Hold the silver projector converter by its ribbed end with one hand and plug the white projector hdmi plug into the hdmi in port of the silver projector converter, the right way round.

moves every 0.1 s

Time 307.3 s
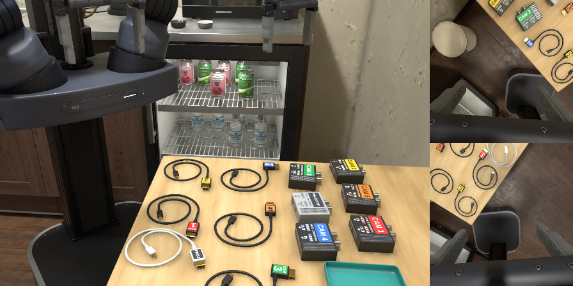C527 R455542415500600500419500441110e384458437 L540551469500600500419500441110e498460527

R499499501 L499499500
R500502499499500499500 L499501498
R503505496498501499491 L500504493499502499495
R507512491496502497500 L500510484498504499500
R513520486494503496482 L501516475498506498491
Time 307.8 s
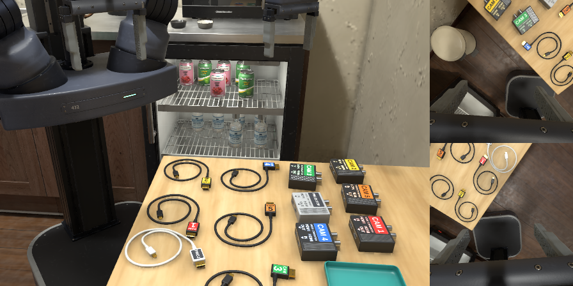C527 R457545412502600496418500442094e386458437 L540554465500600499417500444101e499461525

R517528480492505494500 L502523465497508498500
R521534475490506493489 L502527458496510498495
R523536473488506493500 L502530454495510498500
R524537472488506493490 L502530454495510497495
R524537472487506492500 L502530453495511497500
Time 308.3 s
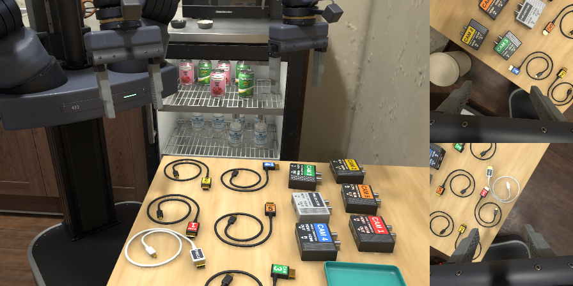C527 R469563399512597478413499451070e398463433 L542569443503600492409500459091e507469510

R524538471487506492490 L502529453495511497495
R524538472487506493500 L502530453495511498500
R523537472487506493490 L502529453494510498495
R524536472486506493500 L502530453494510498500
R524536472486506494490 L502530453494511498495
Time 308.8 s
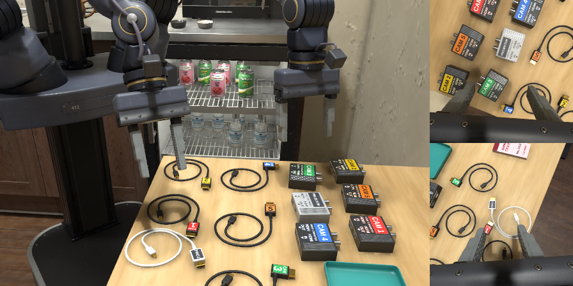C527 R482583384519587455408500461043e420473435 L543585419504598483403500477076e513484493

R523535472487506495500 L502529454495511499500
R522535472487506495493 L502529454495510499497
R521532475487506495500 L501527457495510499500
R518527479488505495500 L501524462495509499500
R513518485491503496500 L501516473496506499500
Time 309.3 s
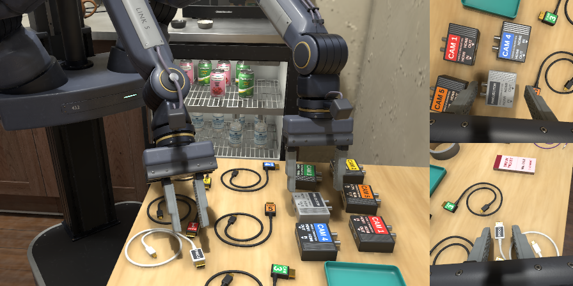C527 R491598372520576438405500470033e446494448 L544598398501597475400500493073e516506478

R508512490494502498500 L500511482497504499500
R504506494 L499505490
R501502498499501499497
R499499500499500499497
R499499501
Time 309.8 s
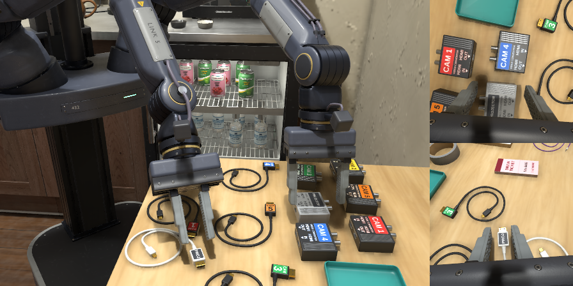C527 R494602370520572433404500471030e451502452 L544601393501596473400500497073e516511475

R499499500500500500500
hold
R499499500
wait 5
R497499500 L498498500
hold
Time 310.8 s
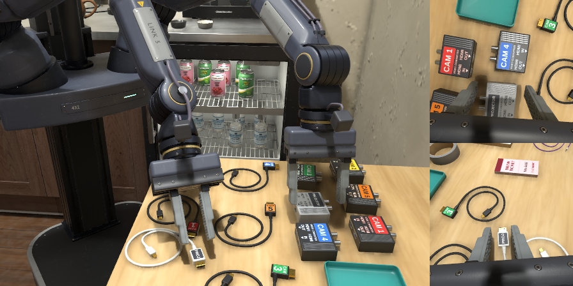C527 R494602369520572433404500471030e451502451 L545601393501596473400500497073e516511475

hold
hold
R499501501 L499501501
R499503501 L499505501
R499508501 L499511501
R499511500 L499514500
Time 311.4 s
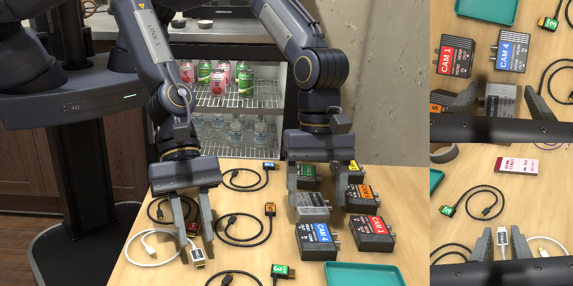C527 R494603369520572433404500471030e452503452 L544603393501596473400500497073e516513475

R499514500 L499516500
R499513500 L499515500499501500500
R499510501 L499512501
R499506501 L499508501
L499503500
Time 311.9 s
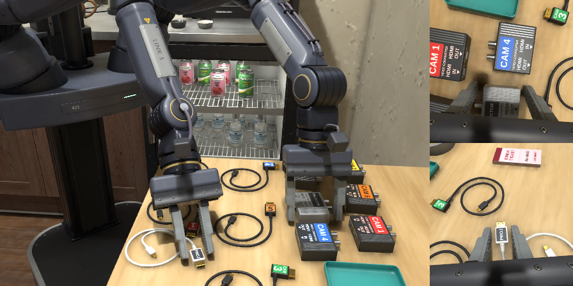C527 R494609369520572433404500471030e454509453 L544610393501596472400500498073e516517474

hold
hold
R499499500500500500470 L499499501500500500460
L499499501500500500460
L499499501500500500460
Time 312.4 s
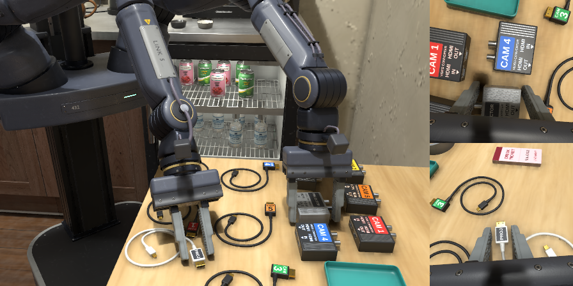C527 R494610369520572433404500471030e454509453 L544611393500596472400500498060e516518474

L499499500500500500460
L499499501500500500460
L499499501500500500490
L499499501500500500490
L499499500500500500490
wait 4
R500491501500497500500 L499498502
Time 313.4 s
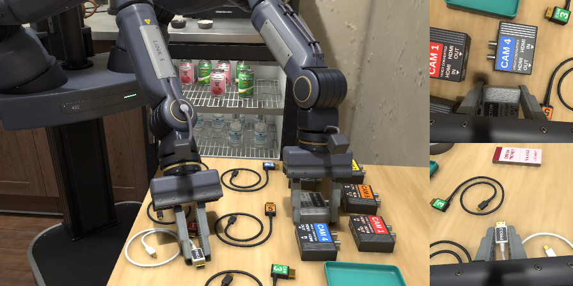C527 R494610369520572433404500471019e454509453 L544611393500596472400500498055e516518474

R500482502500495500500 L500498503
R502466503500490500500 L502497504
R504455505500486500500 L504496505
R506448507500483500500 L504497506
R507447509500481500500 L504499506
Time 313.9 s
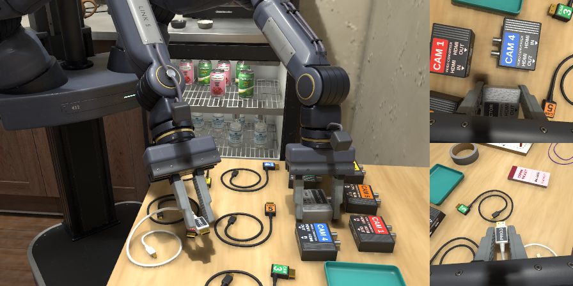C527 R495595371530572437410500456020e447493453 L546610395500596472400500498055e517517476

R509449512501481500500e453451468 L503500504
R511449515501480499500e441454455 L502500503
R513450518500480499500
R516451522500480499500
R520460528500480500500
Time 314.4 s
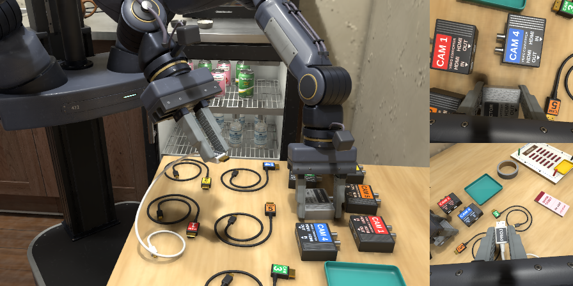C527 R502567380551572453433500426019e420473435 L547611396500596472400500498055e518517476

R524469533500480500500
R527487539500479500500
R527505539500480500500
R525524536500480500500
R522536532500480500500
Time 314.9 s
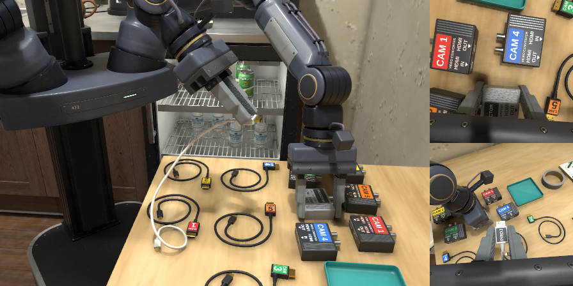C527 R515563397564572474463500407019e414476424 L547611396500596472400500498055e518517476

R516545525501480499500
R512550521501480499500
R507551515500481499500
R505553513500482500500
R504552509500487500500
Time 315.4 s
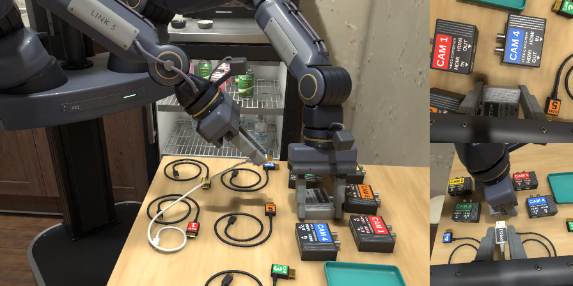C527 R522588407569572497496500400019e417500408 L547611396500596472400500498055e518517476

R504550507500492500500
R508538506500496499500
R510525503
R513514501
R515508501
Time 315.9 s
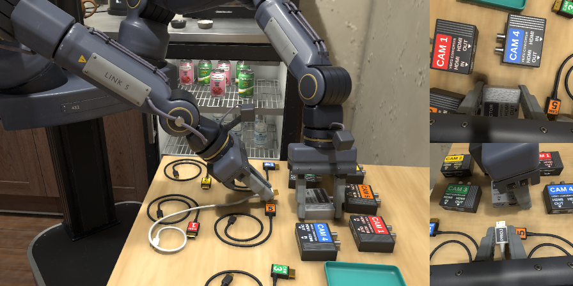C527 R527606409570572503504501400019e422519404 L547611396500596472400500498055e518517476

R516505501
R515505501
R511505502
R499499501
R501499500
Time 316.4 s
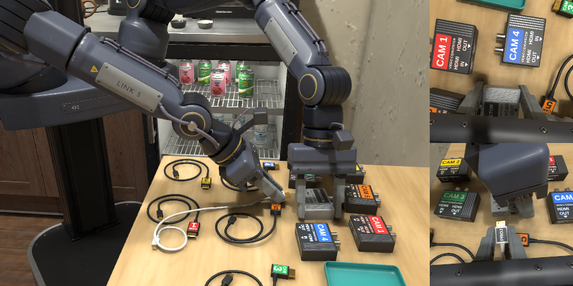C527 R532607409570572503503500400019e424523405 L547611396500596472400500498055e518517476

hold
hold
hold
R499498501
R499496502 L499498502
